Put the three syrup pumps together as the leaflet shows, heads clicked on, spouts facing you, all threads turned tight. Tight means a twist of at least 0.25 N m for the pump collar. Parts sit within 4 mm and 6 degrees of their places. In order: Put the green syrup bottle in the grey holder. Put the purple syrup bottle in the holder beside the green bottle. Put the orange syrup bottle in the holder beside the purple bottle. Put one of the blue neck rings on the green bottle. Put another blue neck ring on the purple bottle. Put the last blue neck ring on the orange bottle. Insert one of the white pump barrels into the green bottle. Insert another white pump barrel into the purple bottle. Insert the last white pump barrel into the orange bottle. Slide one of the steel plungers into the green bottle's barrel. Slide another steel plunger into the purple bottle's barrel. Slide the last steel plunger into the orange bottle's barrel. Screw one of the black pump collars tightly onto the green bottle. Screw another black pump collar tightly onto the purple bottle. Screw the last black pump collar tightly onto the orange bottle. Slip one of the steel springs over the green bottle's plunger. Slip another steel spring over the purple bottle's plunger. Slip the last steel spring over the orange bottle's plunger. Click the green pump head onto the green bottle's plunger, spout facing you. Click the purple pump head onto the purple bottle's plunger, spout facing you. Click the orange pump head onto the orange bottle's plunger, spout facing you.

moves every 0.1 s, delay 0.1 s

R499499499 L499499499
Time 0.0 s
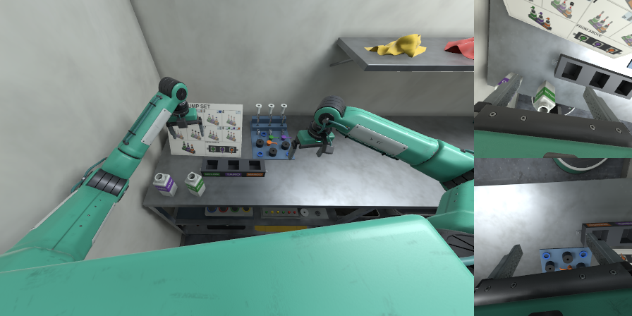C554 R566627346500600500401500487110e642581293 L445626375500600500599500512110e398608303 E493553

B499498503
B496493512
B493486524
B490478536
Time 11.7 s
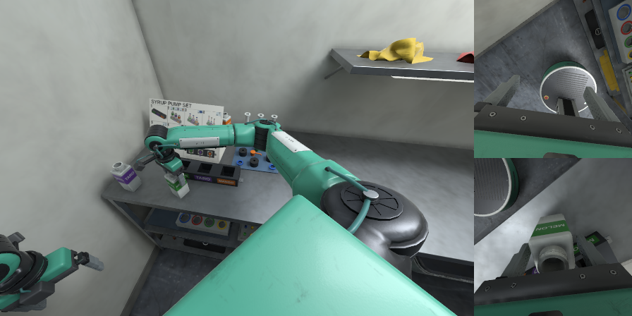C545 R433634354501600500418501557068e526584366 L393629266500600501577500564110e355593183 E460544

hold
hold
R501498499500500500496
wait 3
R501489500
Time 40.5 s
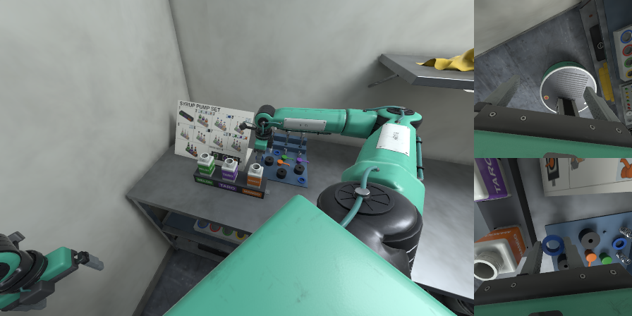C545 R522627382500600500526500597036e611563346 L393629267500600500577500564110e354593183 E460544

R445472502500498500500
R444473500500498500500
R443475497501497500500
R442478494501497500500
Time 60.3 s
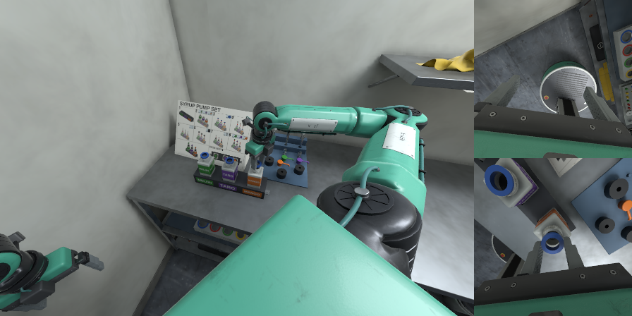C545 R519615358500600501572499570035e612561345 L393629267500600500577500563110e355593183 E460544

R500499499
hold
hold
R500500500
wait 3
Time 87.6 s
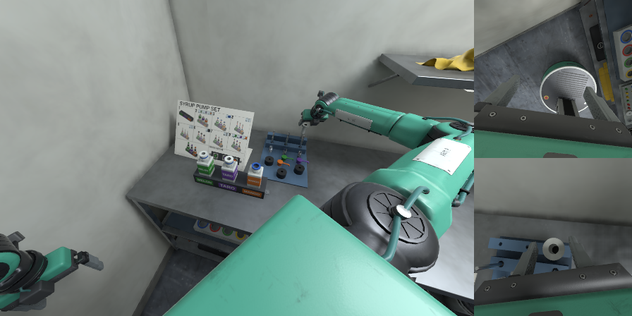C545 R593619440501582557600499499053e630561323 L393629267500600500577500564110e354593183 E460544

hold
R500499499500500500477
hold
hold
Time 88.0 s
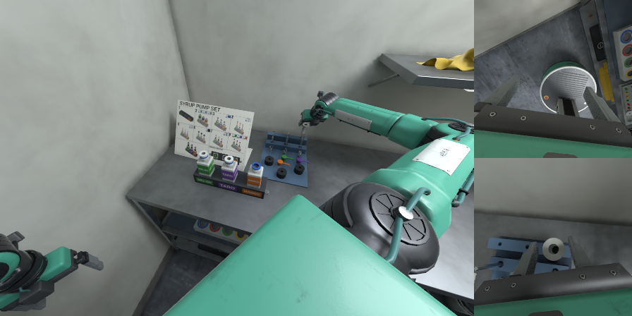C545 R593619440501582557600499499041e630561323 L393629267500600500577500563110e354593183 E460544

R500498498
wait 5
R499498498
hold
hold
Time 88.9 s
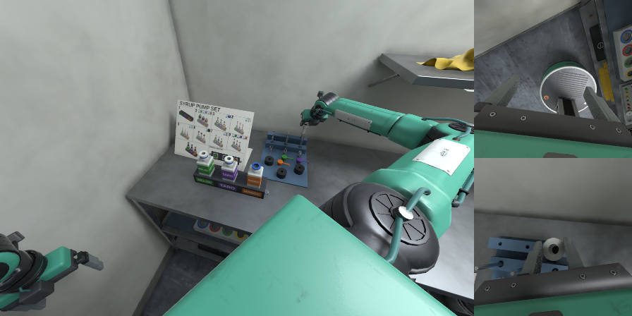C545 R593619440501582557600499499035e630561323 L393629267500600500577500564110e354593183 E460544

hold
R500488498
R500477498
R500471498
R499470498
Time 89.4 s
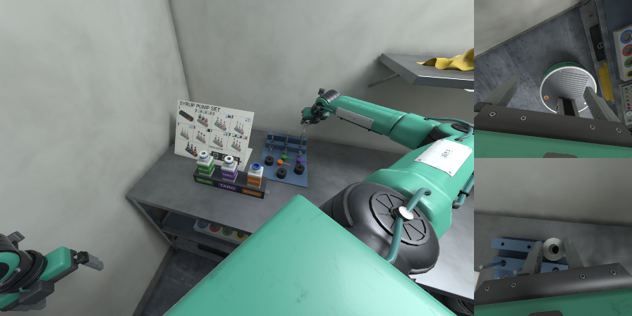C545 R593614439501582557600499499035e630561322 L393629267500600500577500564110e354593183 E460544

R495469496500498500500
R489470491500495500500
R476470481500489500500e503504494
R463468470500484500500e504507492
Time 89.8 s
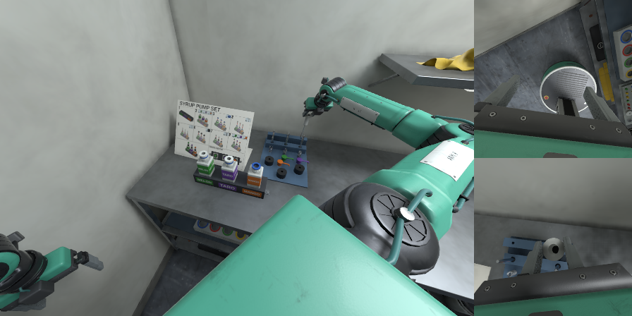C545 R591602438499582557600499502035e631561321 L393629267500600500577500564110e354593183 E460544

R455470463500480500500e504505492
R451473460500478500500e504505492
R451475458500475500500e503503494
R452476455500472501500e502504495
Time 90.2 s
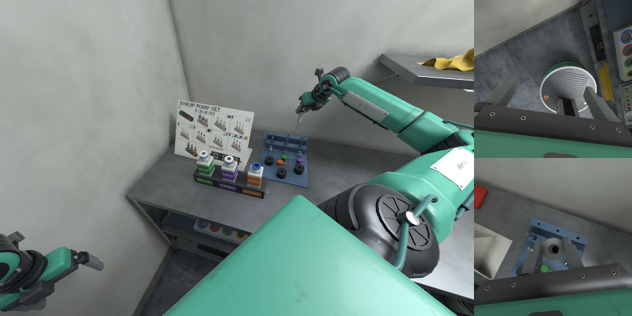C545 R573590424485582555596499529035e633564317 L393629267500600500577500564110e354593183 E460544

R455479451499468501500e502504495
R456480448500465500500e500504498
R457482446500464500500e500503499
R457484445499465500500e498502504
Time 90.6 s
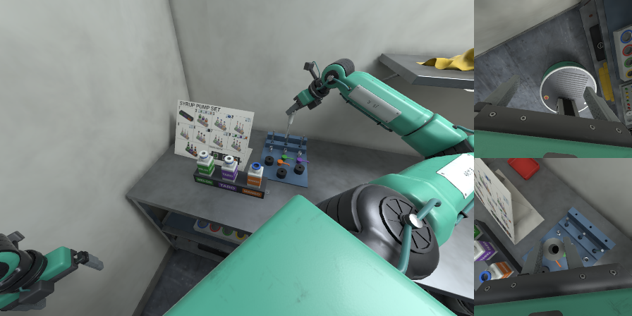C545 R554581405463582543574499567035e634565315 L393629267500600500577500564110e354593184 E460544

R457486445499467501500e496501508
R456488446499470501500
R455490447499474500500
R455493449500478500500
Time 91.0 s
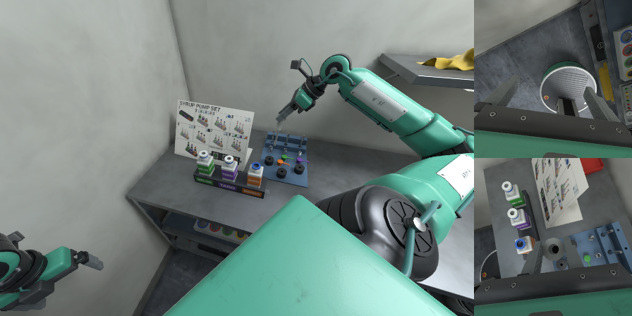C545 R536575382447582520535499594035e633566317 L393629267500600500577500564110e354593184 E460544

R458498453500481501500
R464503459499484501500
R476509472499489500500
R488512485499495500500
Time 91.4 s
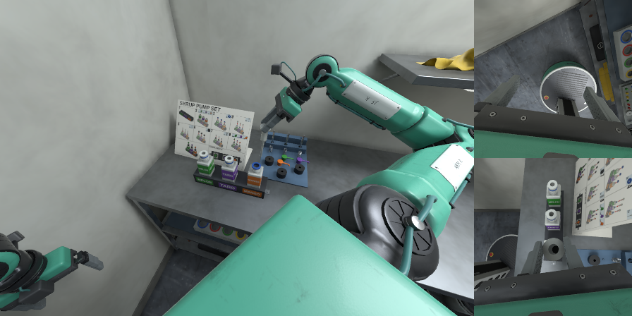C545 R519575363444582505507499600035e630562324 L393629267500600500577500563110e354593184 E460544

R496508494
hold
hold
hold
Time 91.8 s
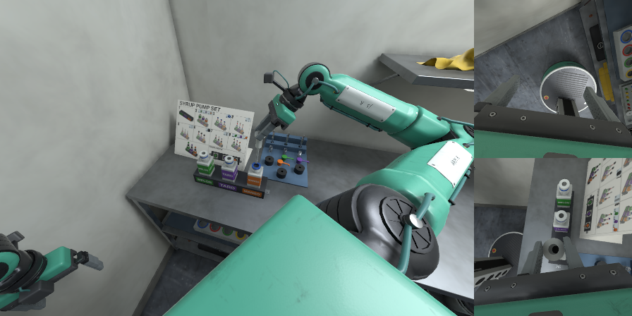C545 R516578359443582501503500600035e629561324 L393629267500600500577500563110e354593184 E460544

hold
hold
R500500498
hold
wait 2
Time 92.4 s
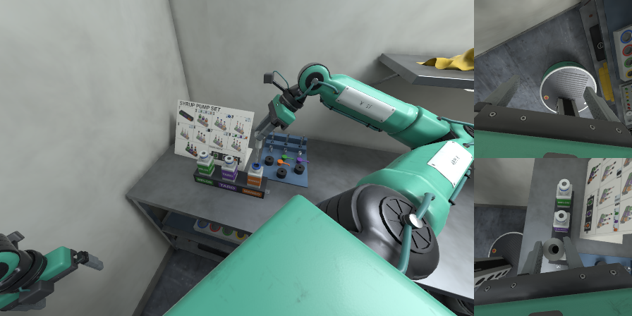C545 R516578359443582501503500600035e629561324 L393629267500600500577500564110e354593184 E460544

R501512499500499499500e499504500
R501526498
R501537498
R501541498
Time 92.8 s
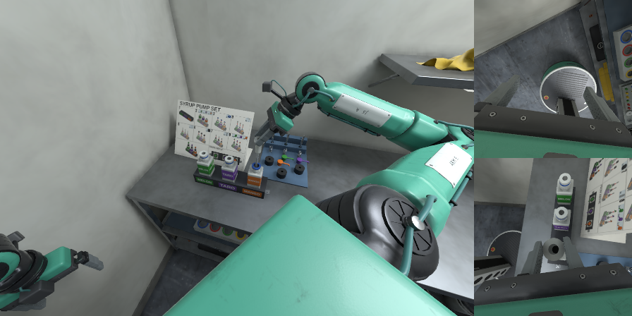C545 R516586359444583501502500600035e630563323 L393629267500600500577500564110e354593184 E460544

R500535499
R500527499
R500522499
R500523499
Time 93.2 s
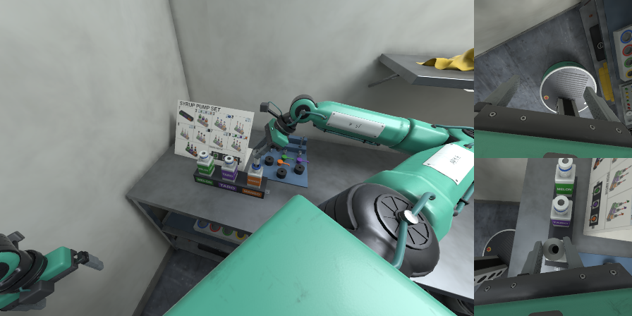C545 R516601359444583501502500600035e631562320 L393629267500600500577500564110e354593184 E460544

R500526499
R501528498e498502501
R501523499
R500514499500501500500
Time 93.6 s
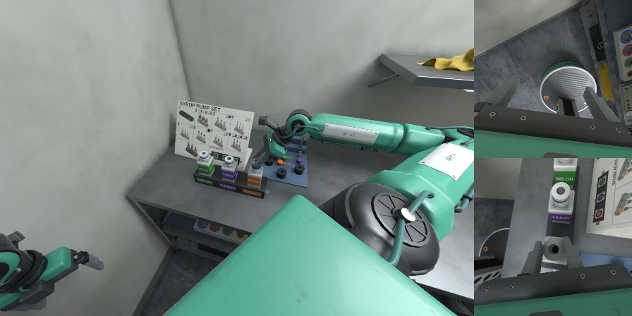C545 R516612359444583500502501600035e632562320 L393629267500600500577500564110e354593184 E460544

hold
hold
R500500499
hold
R500500499500500500518
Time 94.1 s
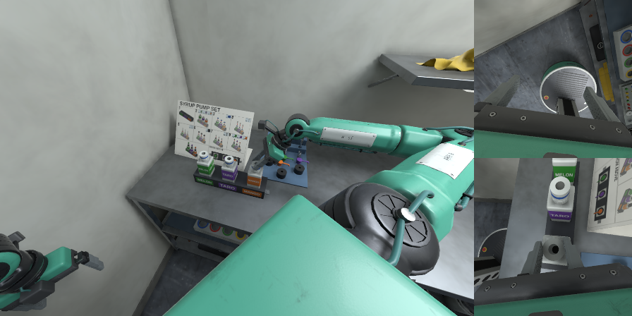C545 R516615359444583501502501600035e632562320 L393629267500600500577500564110e354593184 E460544

hold
hold
hold
R501497499
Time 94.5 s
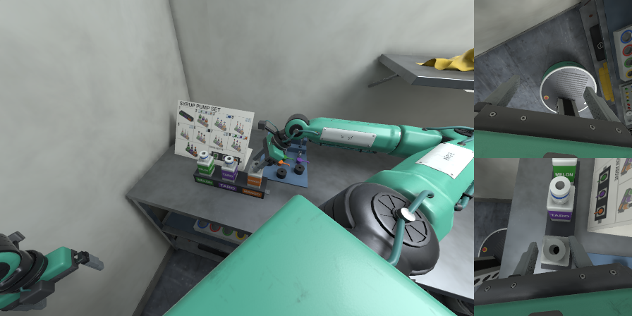C545 R516615359444583501502501600053e632562320 L393629267500600500577500564110e355593184 E460544

R501489500
R502481503
R507480515500500498500
R514484531500500496500
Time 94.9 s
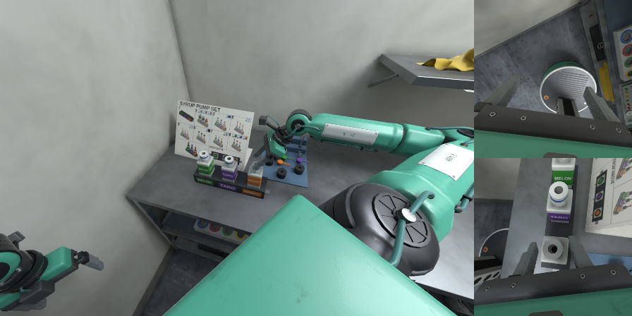C545 R517610361444583501502501600053e632563320 L393629267500600500577500564110e354593184 E460544

R520491546500499494500
R525497555500499492491
R528503558500500489500
R530507558501500486485
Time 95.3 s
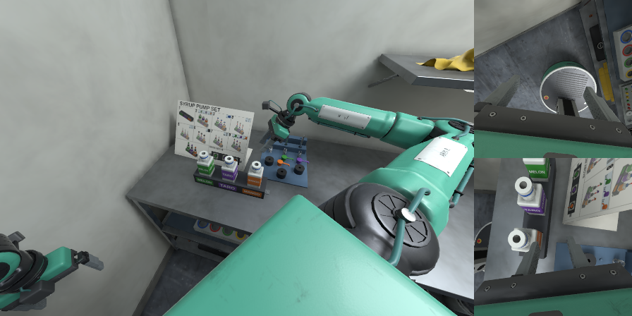C545 R526607381453588500502501600044e629561325 L393629267500600500577500564110e354593183 E460544

R532512558501500483500
R532515558500500481494
R531519557500500481500
R528520557501500483500
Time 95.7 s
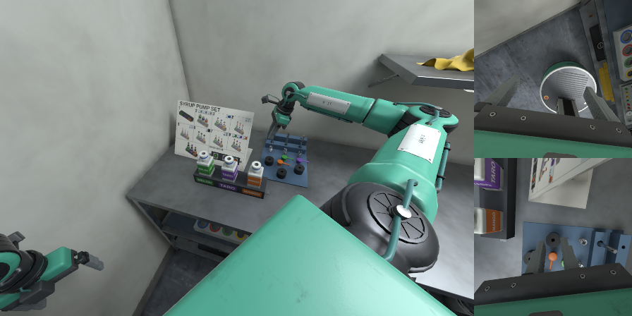C545 R539613406475597499501501600026e620557337 L393629267500600500577500563110e354593183 E460544

R525520557501500484500e463492534 Le500500501
R522519554501500486500
R516513542501499489500
R512510528501499492500
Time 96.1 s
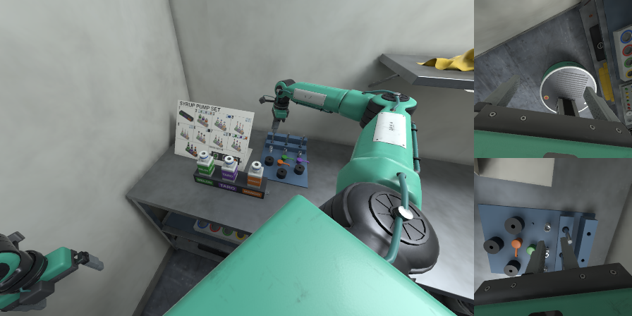C545 R549621429495600499501501600026e605555351 L393629266500600500577500564110e355593183 E460544

R507505514
hold
R500499499
hold
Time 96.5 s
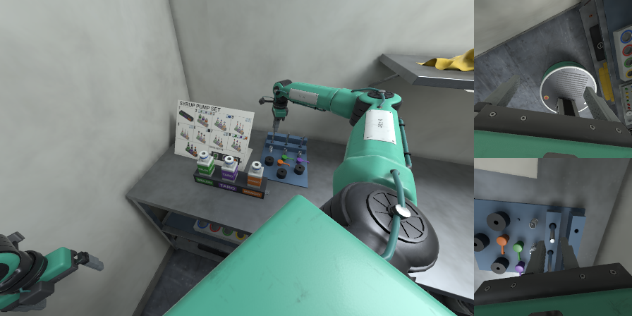C545 R551624435500600499501501600026e599555355 L393629266500600500577500563110e354593183 E460544

R499500499
R499509498
R500519498
R500526498
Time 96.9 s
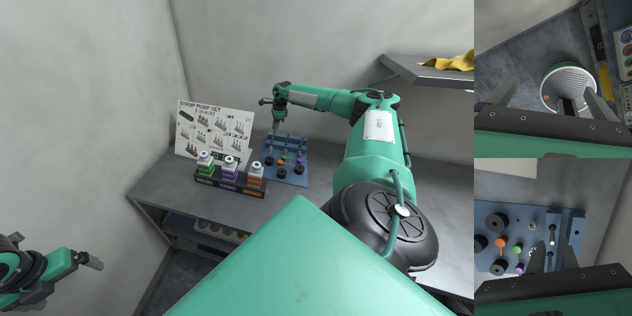C545 R551627435501600499501501600026e599555356 L393629267500600500577500564110e355593183 E460544

R500527498
R500520498
R500510498
hold
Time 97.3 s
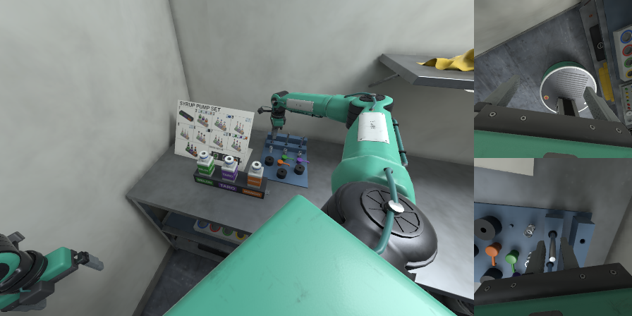C545 R551637434501600499501501600026e597558356 L393629266500600500577500563110e355593183 E460544

R500499499
R500498499501501500474
hold
hold
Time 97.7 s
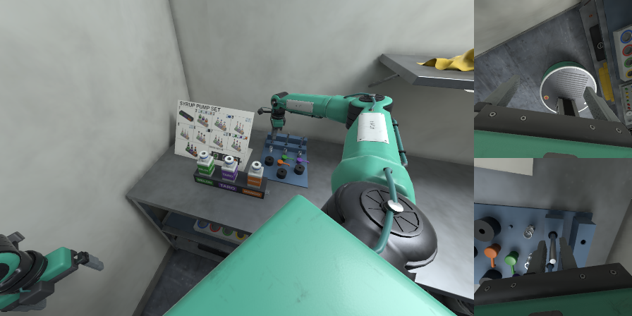C545 R551637434501600500501500600011e597558356 L393629266500600500577500564110e355593183 E460544

hold
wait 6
R500488499
R500478498
R499472496
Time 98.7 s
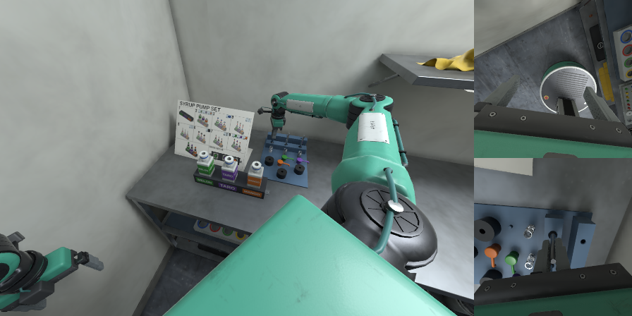C545 R551636434501600500501500600009e598558356 L393629266500600500577500564110e355593183 E460544

R497471493
R489465484
R482460474
R475459466e508490493
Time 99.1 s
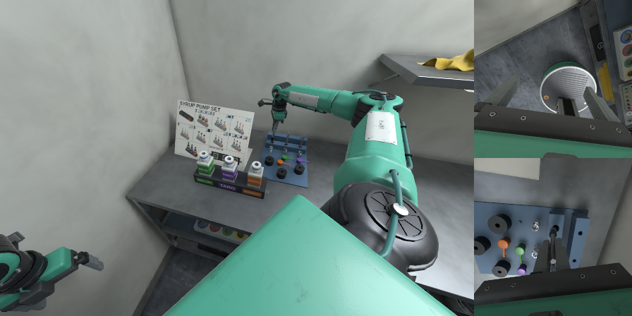C545 R549623431500600500502500600009e601555354 L393629266500600500577500564110e354593183 E460544

R469460462
R464463460
R461468459
R458472459
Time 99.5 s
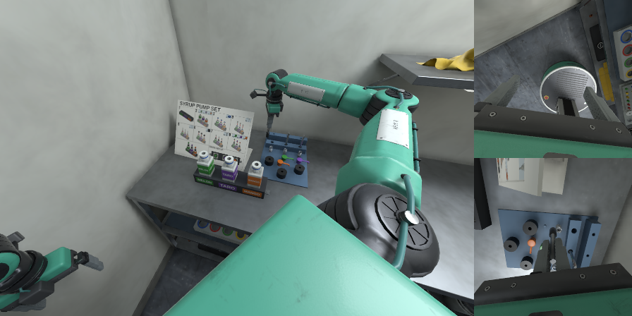C545 R536607417501600501502499600009e604552352 L393629267500600500577500564110e354593183 E460544

R455475460499500500500
R452479463e478488514
R449481465e473485516
R447484467
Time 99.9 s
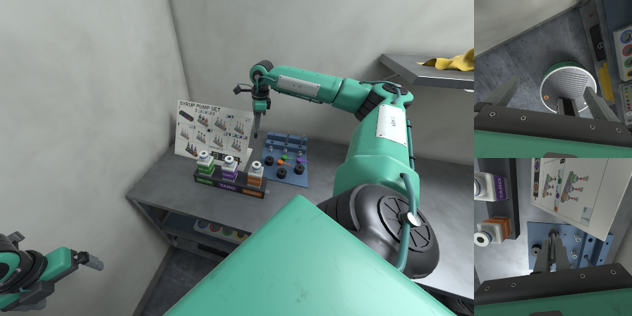C545 R518597401501600500502500600009e599549355 L393629267500600500577500564110e354593183 E460544

R446487469
R444490471
R443492473e453486518
R442494474e450486516
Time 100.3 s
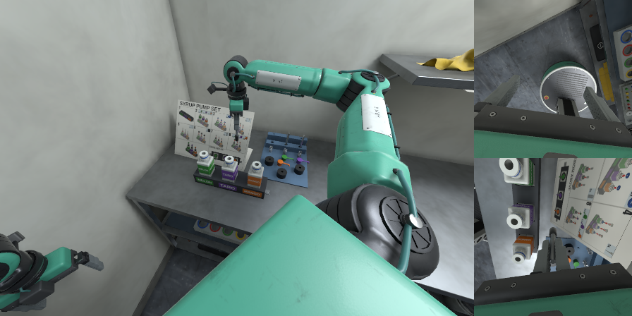C545 R495591388501600500502500600009e585543362 L393629267500600500577500564110e355593183 E460544

R444495476e448489514
R448499477e450492511
R454504480e455495508
R470509486
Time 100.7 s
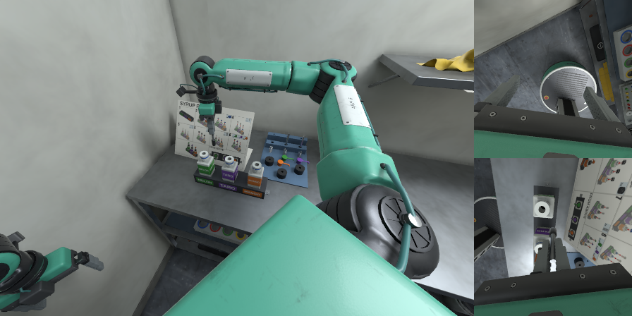C545 R471590378501600500502500600009e564538368 L393629267500600500577500564110e355593183 E460544

R486510493
R497507498
hold
hold
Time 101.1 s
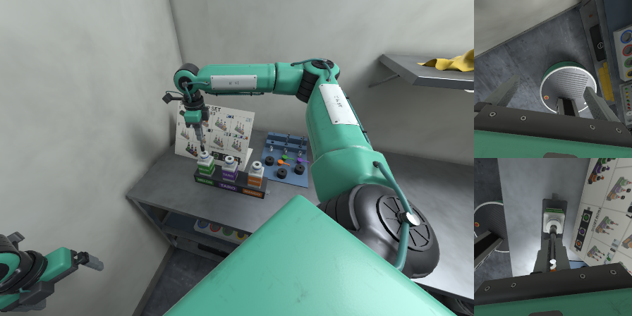C545 R463594374501600500502500600009e556539369 L393629266500600500577500563110e355593183 E460544

hold
hold
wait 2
R502500500
hold
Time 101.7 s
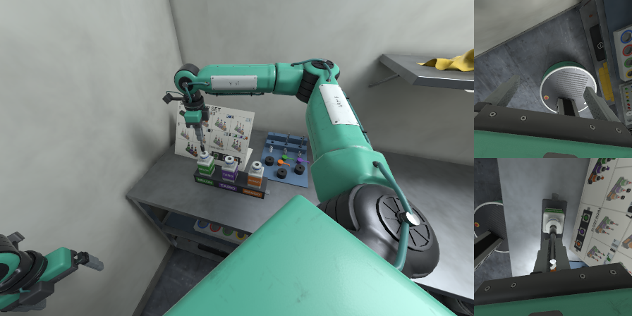C545 R463594374501600500502500600009e556539369 L393629266500600500577500564110e355593183 E460544

R501499499
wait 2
R501505499
R501510499
R501512499500501500500
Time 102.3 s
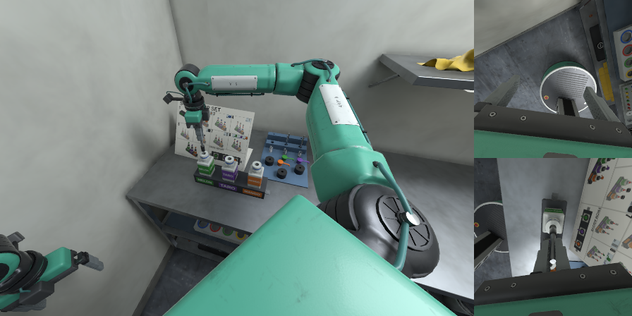C545 R463595375501600500502500600009e556539370 L393629266500600501577500564110e355593183 E460544

R501511499
R501516499
R501521499
R501526499
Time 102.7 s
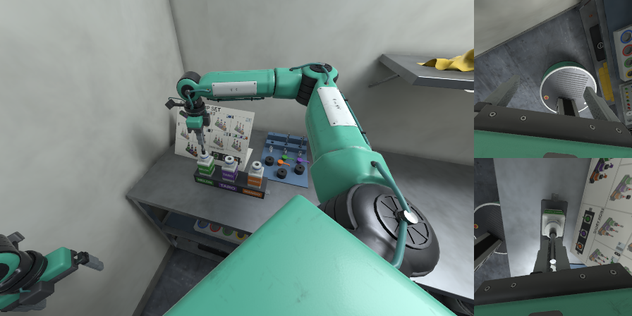C545 R463600375500600500503500600009e557542370 L393629267500600501577500564110e355593183 E460544

R501528499
R501524499
R502518499e496506501
R502510499e498500500
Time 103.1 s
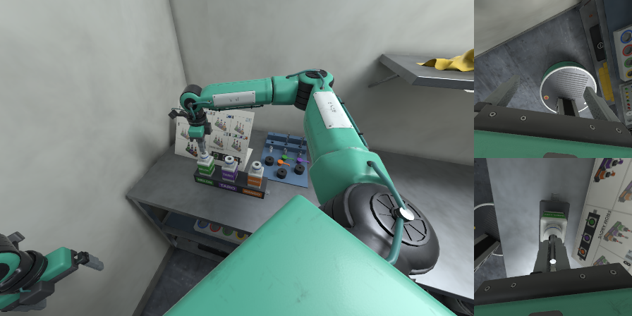C545 R463610375501600500502500600009e556546371 L393629267500600500577500564110e355593183 E460544

Re499499500
hold
hold
R501502499
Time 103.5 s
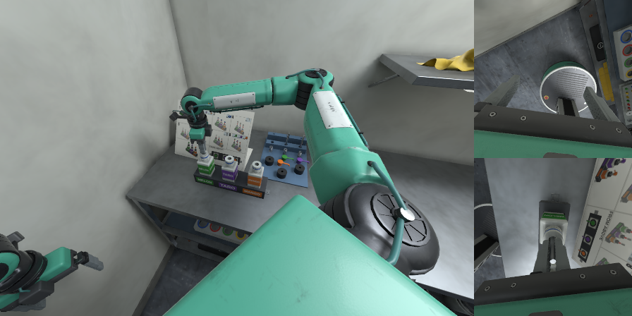C545 R463611375500600500502500600009e556545371 L393629267500600501577500564110e355593184 E460544

R501499499500500500517
hold
R501498499
hold
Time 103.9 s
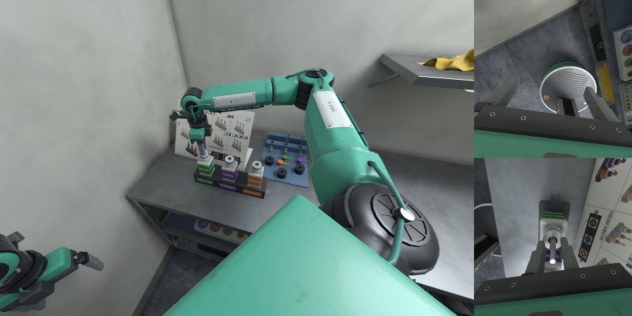C545 R463611375500600500502500600026e556545370 L393629266500600500577500563110e355593183 E460544

R501496499
R501488499
R501477499
R501470499
